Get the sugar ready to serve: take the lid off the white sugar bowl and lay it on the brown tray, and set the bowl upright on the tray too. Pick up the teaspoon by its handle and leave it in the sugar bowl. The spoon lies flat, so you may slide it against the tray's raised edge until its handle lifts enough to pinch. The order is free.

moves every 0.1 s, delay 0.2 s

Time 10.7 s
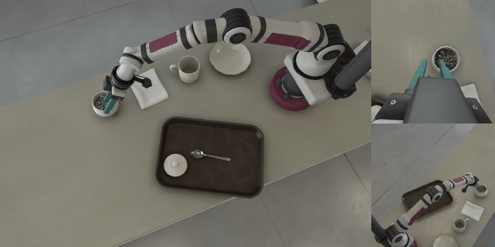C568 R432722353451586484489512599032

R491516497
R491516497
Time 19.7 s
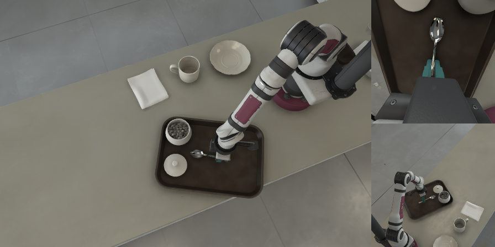C568 R528742315500600500515500599007

R500494500
R500488500
R500480500
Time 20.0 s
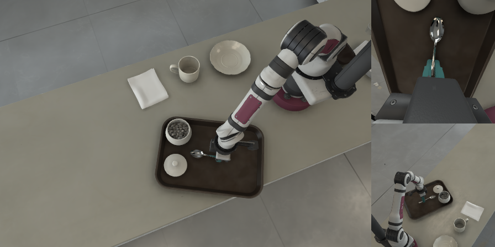C568 R528741315499600500515500599007

R500473500
R500468500
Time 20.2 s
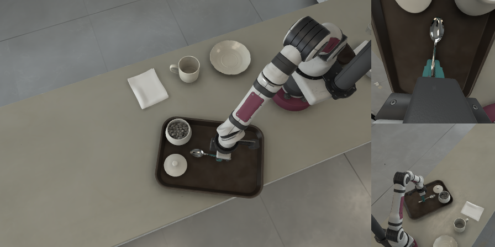C568 R528737315499600500515500599007

R500467500
R499473500
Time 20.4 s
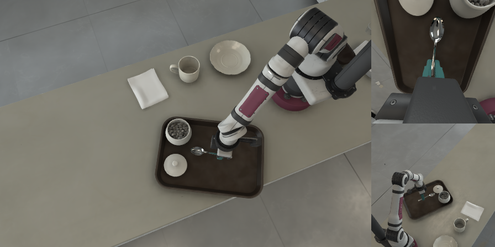C568 R528730315499600500515500599007

R500483500
R500492500
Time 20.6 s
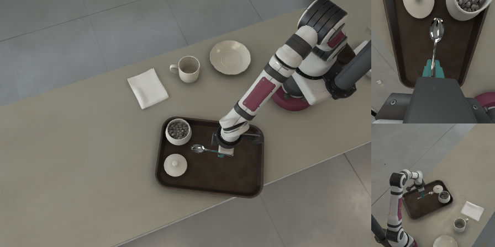C568 R528725315499600500515501599007

hold
hold
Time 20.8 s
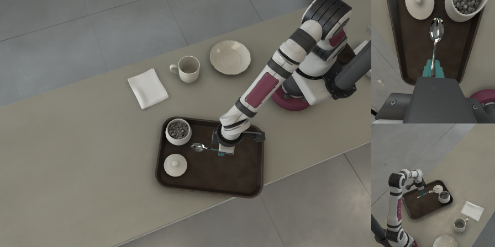C568 R528722315499600500515500599007

hold
hold
R498499502499501498500
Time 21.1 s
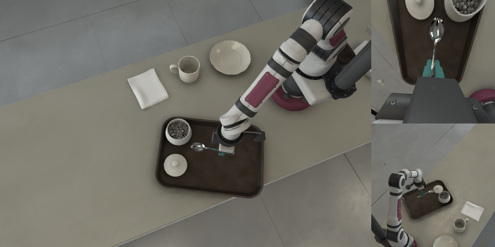C568 R528722315500600500515500599007

R495497504499502495500
R490495508498503491500
R486493512497505488500
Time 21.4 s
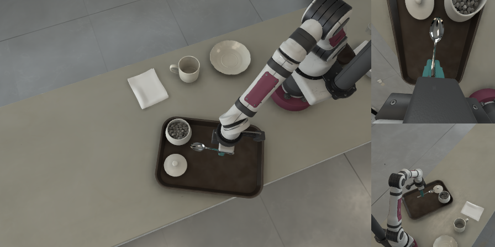C568 R527722316502600499516501599007

R482490514496506486500
R481489515496507484500
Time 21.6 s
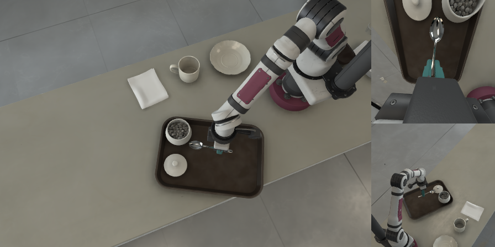C568 R526721317507600498518501598007

R481489516496507484500
R480490516496507484500
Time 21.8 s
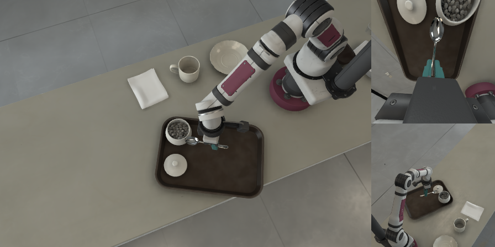C568 R521718321520598494523502597007

R479495515496506486500
R480502514497505489500
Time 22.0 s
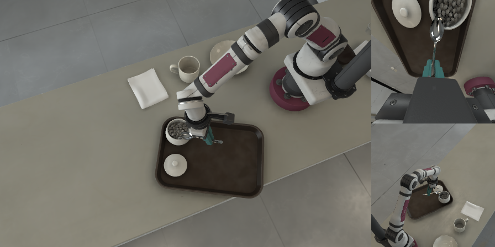C568 R518716323529595490527501596007

R483511511499503494500
R486519507501502500500
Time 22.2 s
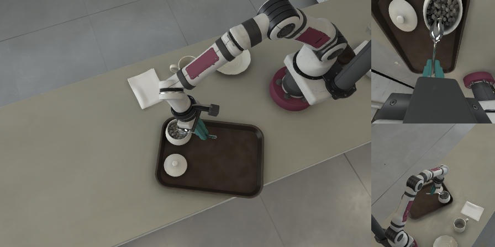C568 R512714327541590485533501594007

R490519504
R494515502501500503500
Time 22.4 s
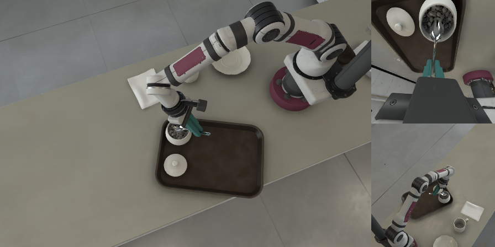C568 R509717329544588484535500594007

R496512501501500504500
R497511501501500504519
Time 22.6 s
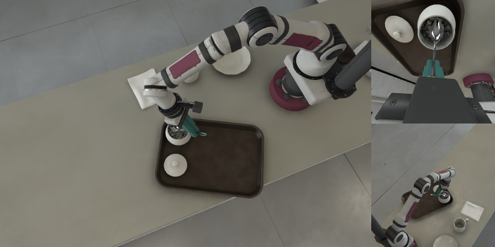C568 R507721330543589484535500594007

hold
hold
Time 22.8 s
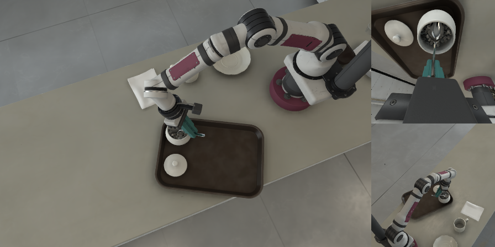C568 R506724330540590485535500594007

R500500500
hold
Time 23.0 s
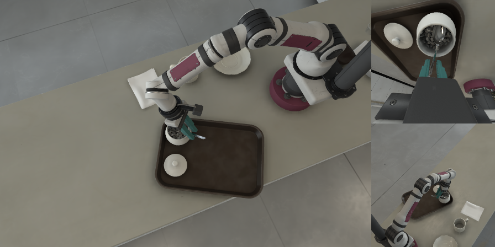C568 R506725330539591485535500594024

hold
R498495501
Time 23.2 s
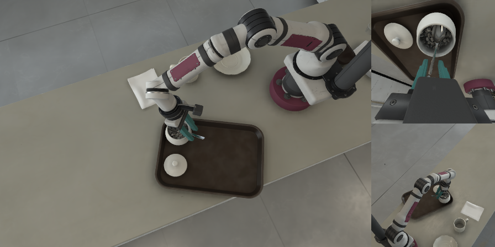C568 R506725330539591485535500594026

R497489501
R495481502501500501500
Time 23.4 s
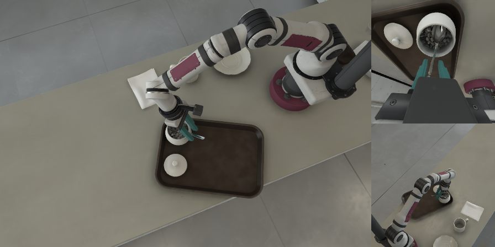C568 R506725330539591485535500594026

R493475503501500502540
R491470503502500505540
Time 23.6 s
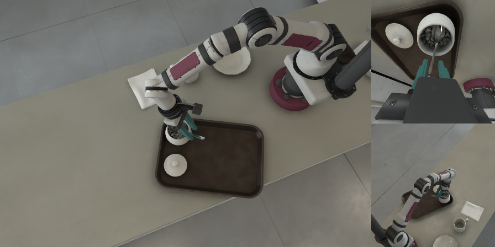C568 R505722330539591485535500594026

R490466504503500508540
R490464504504500510534
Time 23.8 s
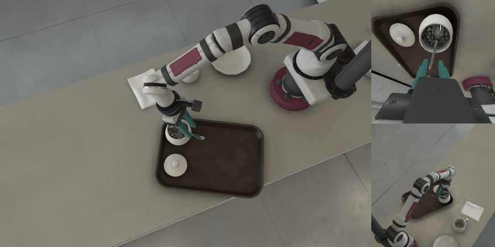C568 R504717331537592486535500594031

R490466504505500510500
R493474503504500508500
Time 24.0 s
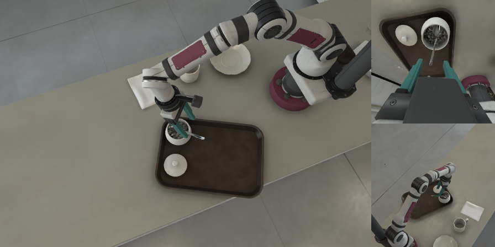C568 R501708332530595488535501594067

R496484501502500505500
R498493501
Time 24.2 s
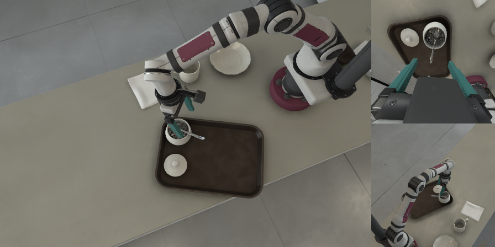C568 R499701333523597491535500594080

hold
R500500500
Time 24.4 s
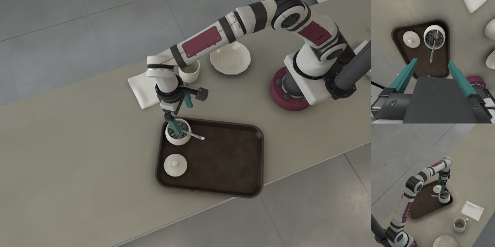C568 R498698333520598492535500593080

hold
hold
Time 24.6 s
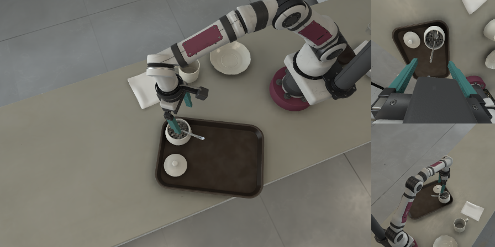C568 R498698333520598492535500594080

hold
hold
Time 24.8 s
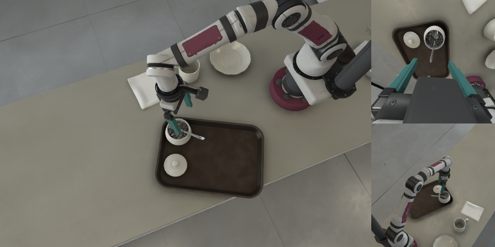C568 R498698333520598492535500594080

hold
hold
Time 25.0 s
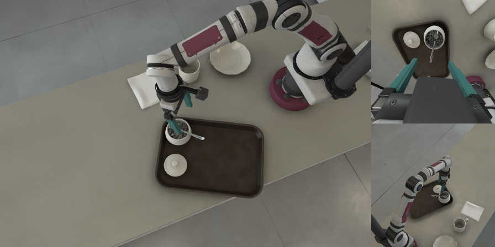C568 R498698333520598492535500594080

hold
hold
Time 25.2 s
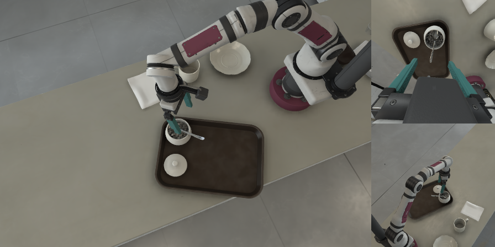C568 R498698333520598492535500594080

done
